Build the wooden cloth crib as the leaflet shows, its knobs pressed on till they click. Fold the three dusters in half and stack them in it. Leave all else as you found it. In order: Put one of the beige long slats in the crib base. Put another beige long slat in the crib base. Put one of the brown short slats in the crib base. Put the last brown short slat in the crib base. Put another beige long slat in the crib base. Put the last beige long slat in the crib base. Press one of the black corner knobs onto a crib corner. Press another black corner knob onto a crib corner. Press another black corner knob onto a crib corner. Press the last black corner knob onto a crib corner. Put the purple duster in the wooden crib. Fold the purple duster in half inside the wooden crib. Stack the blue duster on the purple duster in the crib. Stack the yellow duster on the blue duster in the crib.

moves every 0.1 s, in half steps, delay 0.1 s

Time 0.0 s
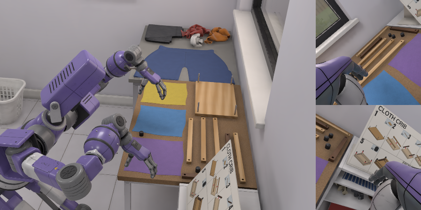C532 R491769561500600500594500466096t515488623i521606624m504606625r487607622e438732500 L501757683500600500406500534096t515512623i521394624m504394625r487393622e431760716

hold
R500494500e504508501 L500494500
R500482500e507518504 L499482501e508494497
R499464501e509516508 L499466501e513484495
R499452501e509506511 L500452500e514470494
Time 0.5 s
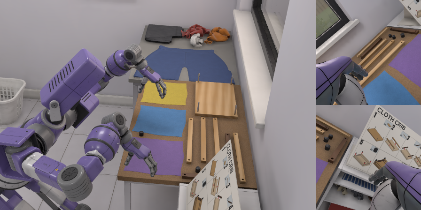C532 R491766561500600500594500466096t515488623i521606624m504606625r487607622e439733500 L501755684500600500406500534096t515512623i521394624m504394625r487393622e431759716

R500442500499500499500e507498515 L499442499500500500500e514458497
R501442499e507492515 L499442499e514456497
R500456500e505490513 L500454500e508462497
R500460500e503486511 L501458501e504464498
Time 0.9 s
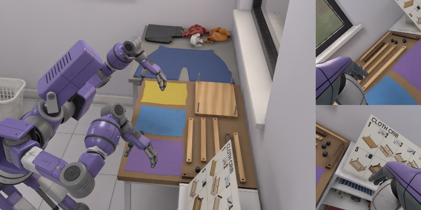C532 R491755561501600500594499466096t515488623i521606624m504606625r487607622e440733503 L500743683500600500406500534096t515512623i521394624m504394625r487393622e434751715

R500462500e502486510 L501462501e503466497
R500458500e503488514 L500460500e504464498
R500460500e503494517 L501460499e506466497
R501472499501500501500e502498516 L501470499e504472496
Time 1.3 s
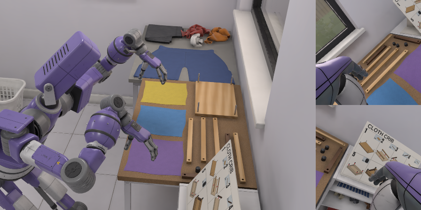C532 R491746561501600500594499466096t515488623i521606624m504606625r487607622e441730505 L501735684500600500406500534096t515512623i521394624m504394625r487393622e435744715

Re499500510 Le504486496
hold
hold
L500498500
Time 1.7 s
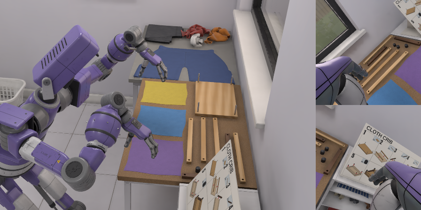C532 R491744561500600500594500466096t515488623i521606624m504606625r487607622e441731507 L501733683500600500406500534096t515512623i521394624m504394625r487393622e436740714

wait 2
B500501500
B500504500
B500508500
B499511500
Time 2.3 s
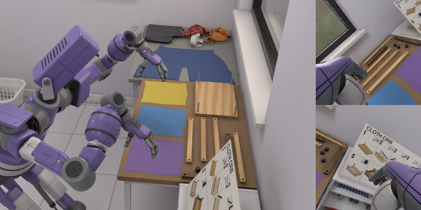C532 R491744561500600500594500466096t515488623i521606624m504606625r487607622e441730508 L501732684500600500406500534096t515512623i521394624m504394625r487393622e436740714

B499514500
B499518500
B499521500
B499524500
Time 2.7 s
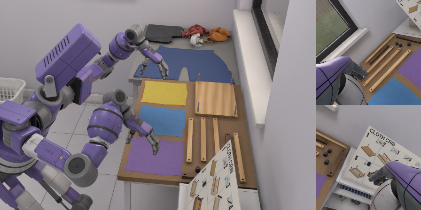C532 R492744566500600500594500466096t515488623i521606624m504606625r487607622e443730513 L502732689500600500406500534096t515512623i521394624m504394625r487393622e438740720

B499527500
B499529500
B498532499
B498534499
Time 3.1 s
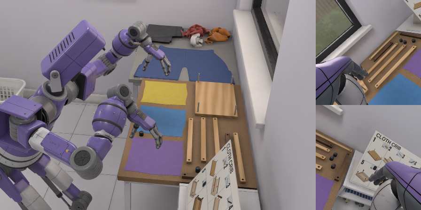C532 R496744576500600500594500466096t515488623i521606624m504606625r487607622e446730523 L506732699500600500406500534096t515512623i521394624m504394625r487393622e441740730

B498537500
R500500503 B499538500
B498539500
B498540500
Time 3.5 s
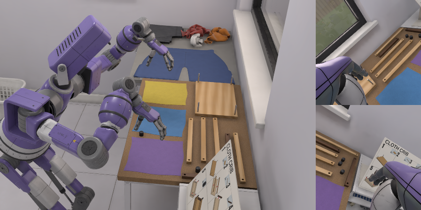C532 R500744590500600500594500466096t515488623i521606624m504606625r487607622e450730537 L510732713500600500406500534096t515512623i521394624m504394625r487393622e446740744

B498541500
B498541499
B498541499
B498541500
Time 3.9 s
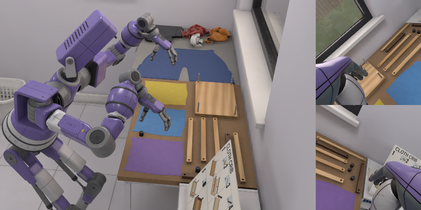C532 R505744606500600500594500466096t515488623i521606624m504606625r487607622e455730553 L515732729500600500406500534096t515512623i521394624m504394625r487393622e451740760

B498542500
B498541500
B498541500
B498539500
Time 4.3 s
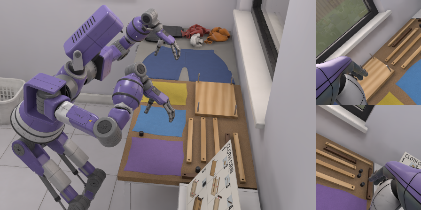C532 R510744622500600500594500466096t515488623i521606624m504606625r487607622e460730569 L520732745500600500406500534096t515512623i521394624m504394625r487393622e456740776

B499537499
B499535499
B499533500
B498532500
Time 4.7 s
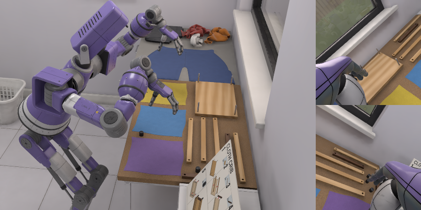C532 R514744637500600500594500466096t515488623i521606624m504606625r487607622e464730584 L525732759500600500406500534096t515512623i521394624m504394625r487393622e461740790

B498529500
B499526500
B499523500
B499520500
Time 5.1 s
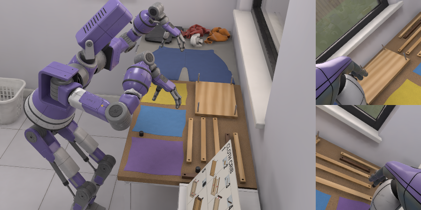C532 R518744649500600500594500466096t515488623i521606624m504606625r487607622e468730595 L528732771500600500406500534096t515512623i521394624m504394625r487393622e464740802

B499516500
B499513500
B500510500
B500506500
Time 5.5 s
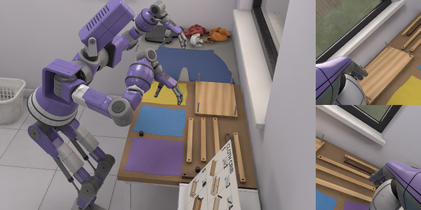C532 R520744655500600500594500466096t515488623i521606624m504606625r487607622e470730602 L531732778500600500406500534096t515512623i521394624m504394625r487393622e466740808

hold
hold
hold
hold
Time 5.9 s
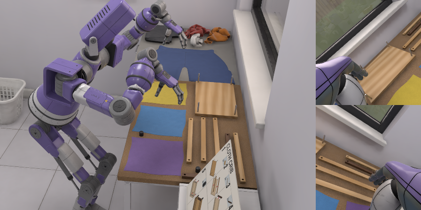C532 R521744656500600500594500466096t515488623i521606624m504606625r487607622e471730603 L531732779500600500406500534096t515512623i521394624m504394625r487393622e467740810

hold
B503499500
B512497500
B526495500
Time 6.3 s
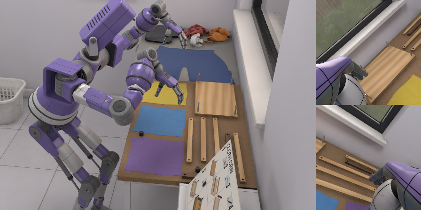C532 R521744656500600500594500466096t515488623i521606624m504606625r487607622e471730603 L531732779500600500406500534096t515512623i521394624m504394625r487393622e467740810

B541492500
B552490500
B560488500
B562488501
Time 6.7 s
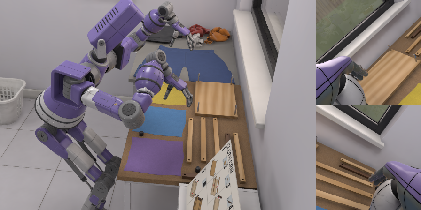C532 R533744649500600500594500466096t515488623i521606624m504606625r487607622e484730595 L544732771500600500406501534096t515512623i521394624m504394625r487393622e480740802

B561488501
B555489500
B544491500
B531493500
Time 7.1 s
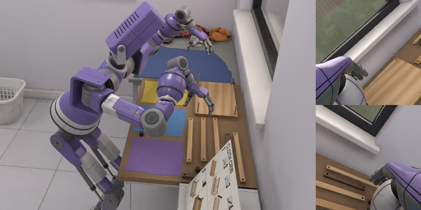C532 R555744635500600500594500466096t515488623i521606624m504606625r487607622e505730583 L566732758500600500406500534096t515512623i521394624m504394625r487393622e501740789

B516496500
hold
hold
hold
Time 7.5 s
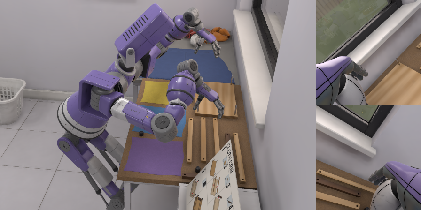C532 R563744630500600500594500466096t515488623i521606624m504606625r487607622e512730578 L573732753500600500406500534096t515512623i521394624m504394625r487393622e508740784

hold
hold
hold
hold
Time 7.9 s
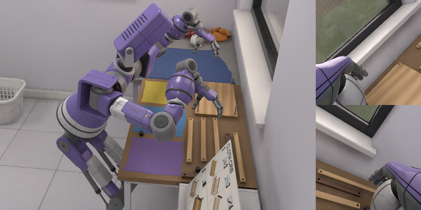C532 R562744631500600500594500466096t515488623i521606624m504606625r487607622e512730578 L573732754500600500406500534096t515512623i521394624m504394625r487393622e508740784

hold
Lr500504501
Li501500500m501500500r500524499
Li502500500m502500500r501558481
Lr502561455
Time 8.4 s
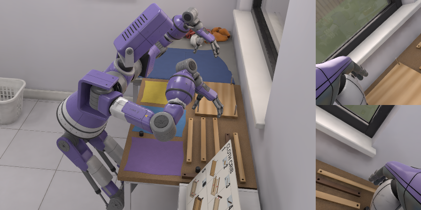C532 R562744631500600500594500466096t515488623i521606624m504606625r487607622e512730578 L572732754500600500406500534096t515512623i522394624m504394625r487408622e508740784

Li502500500r503540449
hold
Lr501501484
hold
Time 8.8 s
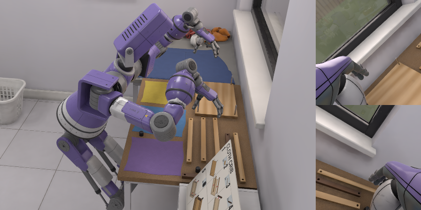C532 R562744631500600500594500466096t515488623i521606624m504606625r487607622e512730578 L572732754500600500406500534096t515512623i524395624m506394625r490460571e508740784

R497500497 L500502497t500496501i500507501m500504500r500500497
R490500487e488488483 L503506491t500491501i500512501m500509500
R480502475e475476465 L507510481500498500500t500489501i500514501m500512500
R471502461e459466447 L509516470t500487500i500512500m500512500
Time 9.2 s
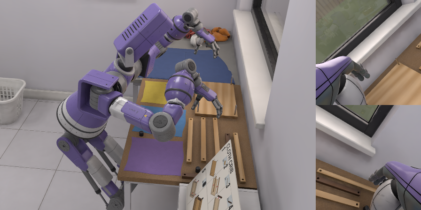C532 R561744629500600500594500466096t515488623i521606624m504606625r487607622e511730577 L573733753500600500406500534089t515506624i524404626m506400625r490460567e508740784

R459502450e444462435 L513522460500496500500t500488500i500511500m500512500
R449500437e425456425 L516528452500496500500t500487500i500511500m500512500
R441502426e406456421 L519532443500496500500t500487500i500510500m500512500
R436502419e398470427 L517534439500496500500t500494500i500505500m501506500
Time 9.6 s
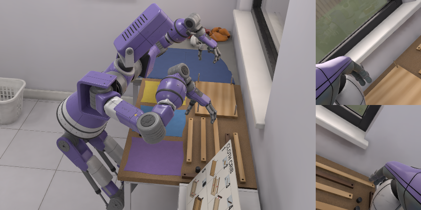C532 R552744619501600500594500466096t515488623i521606624m504606625r487607622e500722564 L576738744500600500405500532060t515491624i524418626m506415625r490460567e508739784

R435502421e398490438 L519534437500494500500t500496500i500503500m501505500
R438504423e397506446 L519534440t500501500m500501500
R436502422 L521534440499496499500t501487499i499508499m500507499r500499498
R438504421 L519536440499494499500t500498500i500501500m500502500r500500499
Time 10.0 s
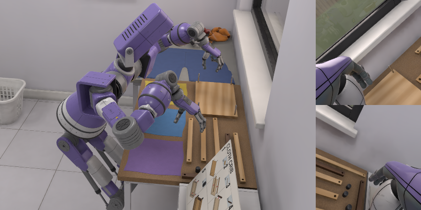C532 R539745602501600500594500466096t515488623i521606624m504606625r487607622e479719551 L580745732500600500404499529050t515486624i524422626m506421625r490460566e510734785

R438502423 L517530442499494499500i500499500m500501500
R438504421 L514532439500494500500r500500501
R436504422 L511530439
R438504421 L507530438499496499500
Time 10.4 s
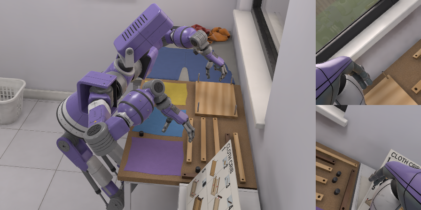C532 R526746586500600500594500466096t515488623i521606624m504606625r487607622e455722544 L583752719500600500403499524046t515484624i524423625m506423625r490460566e514723784

R438504423 L503528439499494499500
R438504421 L497526436499494499500
R439506422 L494524436500494500500
R438508421 L490522435500494500500
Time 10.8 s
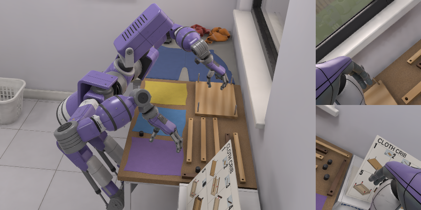C532 R513747571500600500594500466096t515488623i521606624m504606625r487607622e428722546 L583757706500600500402500521046t515484624i524423625m506423625r490460566e520709778

R436508422 L487522435500492500500
R438510423 L483520437499492499500
R436510422e425500547 L480520434499492499500
R438512421e436504544 L479518433500494500500
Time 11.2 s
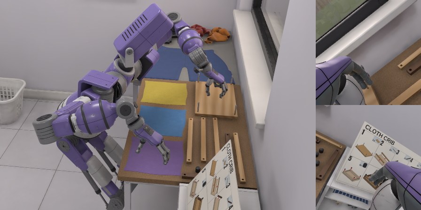C532 R501748555500600500594500466096t515488623i521606624m504606625r487607622e407720555 L581762693500600500401500516046t515484624i524423625m506423625r490460566e528696768

R440512423e450504538 L480518437500494500500e543472435
R448512436499500501500e467502529 L483516445499494501500
R458508449 L486514456
R468506461 L488510466500496500500
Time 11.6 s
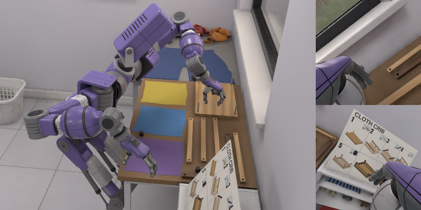C532 R489751540500600500594500466096t515488623i521606624m504606625r487607622e396720563 L577765681500600500401500512046t515484624i524423625m506423625r490460566e537690755

R480502475 L492506479
R488502486 L497502489
L500500497
hold
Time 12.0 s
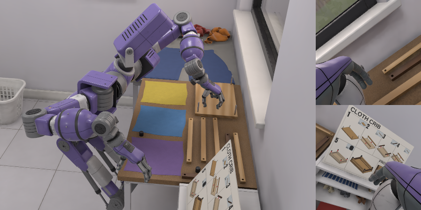C532 R485751535500600500594500466096t515488623i521606624m504606625r487607622e394721566 L575766677500600500401500510046t515484624i524423625m506423625r490460566e540688749

hold
L498506493
L494512483
L490520473
L487526468e526516467
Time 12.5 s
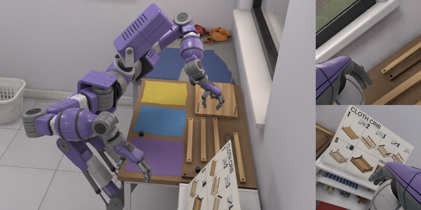C532 R485751536500600500594500466096t515488623i521606624m504606625r487607622e394721566 L575767676500600500401500510046t515484624i524423625m506423625r490460566e541688747

L482534458e537536464
L479540450e544550457
L479544447e544556451
L479544444497500500500e540560447
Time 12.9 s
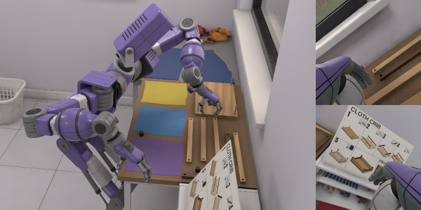C532 R485751536500600500594500466096t515488623i521606624m504606625r487607622e394721566 L571774668500600501401500510046t515484624i524423625m506423625r490460566e548694739

L479544447e536566454
L481546451e530568451
L485552464e523564459
L490558473e518558467
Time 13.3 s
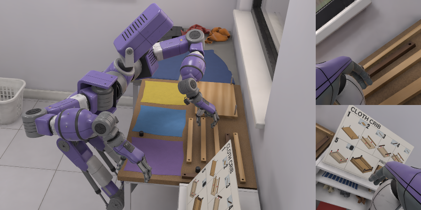C532 R485751536500600500594500466096t515488623i521606624m504606625r487607622e394720566 L567783657500600500401500510046t515484624i524423625m506423625r490460566e555706729

L494556486e511556480
L498550496e507550496
L500538500e503542497
L501530501e501528499
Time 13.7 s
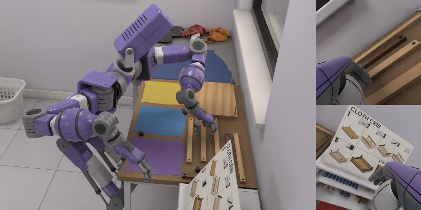C532 R485751536500600500594500466096t515488623i521606624m504606625r487607622e394721566 L566794653500600500401500510046t515484624i524423625m506423625r490460566e558718724

Le500518500
L500504500
hold
L500500500500498500500
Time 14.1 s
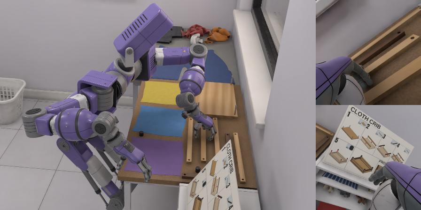C532 R485751536500600500594500466096t515488623i521606624m504606625r487607622e394720566 L566798653500600499401500510046t515484624i524423625m506423625r490460566e558722724

L500500500
hold
Lt500496500i500503500m500503500
Lt500494500i500505500m500505500
L500502500i500505500
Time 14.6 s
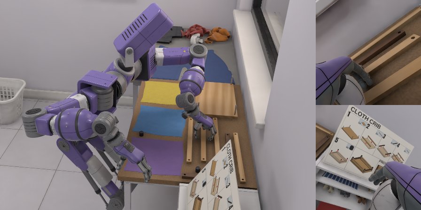C532 R485751536500600500594500466096t515488623i521606624m504606625r487607622e394720566 L566798653500600499400500509045t515484624i524423625m506423625r490460566e558722724

Lt500495500i500505500m500505500
Lt500496500i500505500m500505500
Lt500496500i500505500m500505500
Lt500496500i500505500m500505500
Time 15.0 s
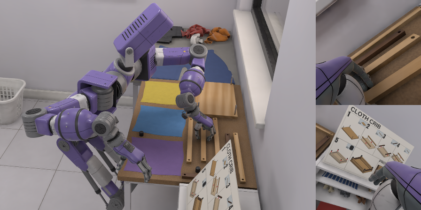C532 R485751536500600500594500466096t515488623i521606624m504606625r487607622e394720566 L566798653500600499400500510032t515477624i524430625m506429625r490460566e558722724

Lt500496500i500505500m500505500
Lt500496500i500505500m500505500
Lt500496500i500505500m500505500
Lt499495500i500506500m500505500
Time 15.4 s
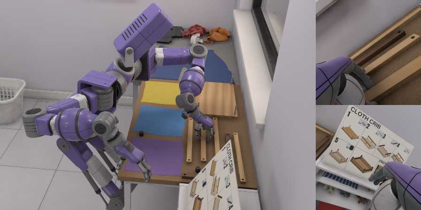C532 R485751536500600500594500466096t515488623i521606624m504606625r487607622e394720566 L566798653500600499400500510022t516473624i524436626m506435625r490460566e558722724

Lt500496499i500503499m500502499
Lt501482494i499508497m500507496r500500498
L500500500t503470488i498513495m499512494r500500497
Lt504466485i497516494m499515493
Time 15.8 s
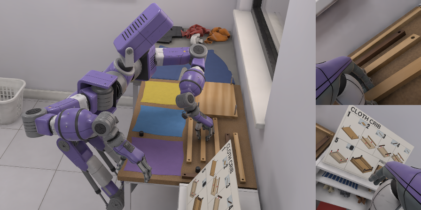C532 R485751536500600500594500466096t515488623i521606624m504606625r487607622e394720566 L566798653500600499400500510018t515471624i524438625m506438625r490459566e558722724

Lr500500497
L500498500i497518493m499517492r500500497
L500488500t504468486
L501476501r500500497
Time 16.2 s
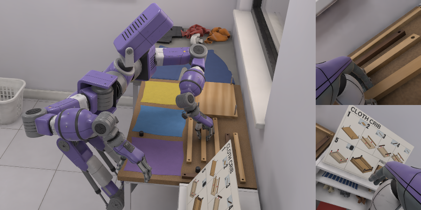C532 R485751536500600500594500466096t515488623i521606624m504606625r487607622e394720566 L566798653500600499400500510016t515469624i523438625m506438625r490459562e558722724

L501460501
L502448504
L504436510501502499500r500499497
L507434518503502500500
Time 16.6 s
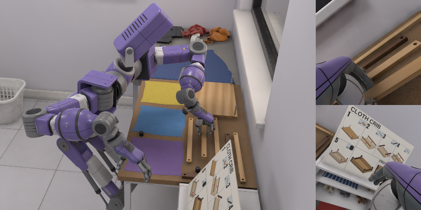C532 R485751536500600500594500466096t515488623i521606624m504606625r487607622e394720566 L566791653500600499400500510016t515469624i524438625m506438625r490459559e558717726

L509442534
L514452552r500499499
L517466569e472496584
L521474579e464500593
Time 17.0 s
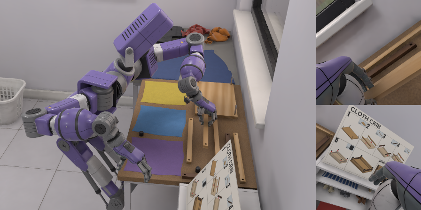C532 R485751536500600500594500466096t515488623i521606624m504606625r487607622e394720566 L568779660500600500401500510016t515469624i524438625m506438625r490458557e554710735

L521482582e458504593
L520480580e452504590
L519480584e445512589
L514486583
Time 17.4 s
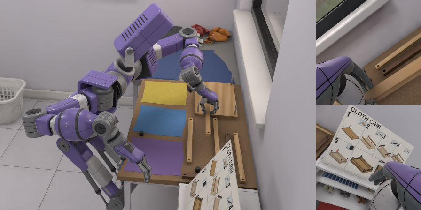C532 R485751536500600500594500466096t515488623i521606624m504606625r487607622e394720566 L572774676500600500401500510016t515469624i524438625m506438625r490458556e546711754

L510490582
L506494583
L499498585
L495502586
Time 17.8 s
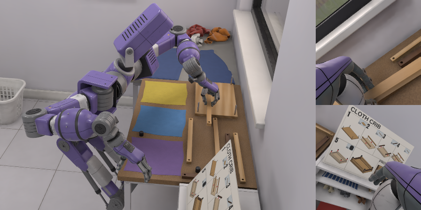C532 R485751536500600500594500466096t515488623i521606624m504606625r487607622e394720566 L575772694500600500401500511016t515469624i524438625m506438625r490458556e533715770

L490504588
L490506588
L489506587
L489506587
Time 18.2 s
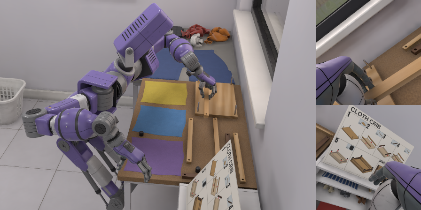C532 R485751536500600500594500466096t515488623i521606624m504606625r487607622e394720566 L573773711500600500401500510016t515469624i524438625m506438625r490458556e515724783

L490506585e409546529
L490506585e416536519
L490506585
R500500500 L489506587
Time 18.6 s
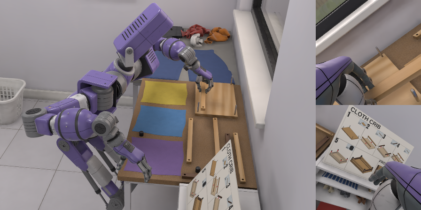C532 R485751536500600500594500466096t515488623i521606624m504606625r487607622e393720566 L571774729500600500401500510016t515469624i524438625m506438625r490458556e497734789

L492504575
L491504564
L494502547i496519493m499516493r500499499
L496502535
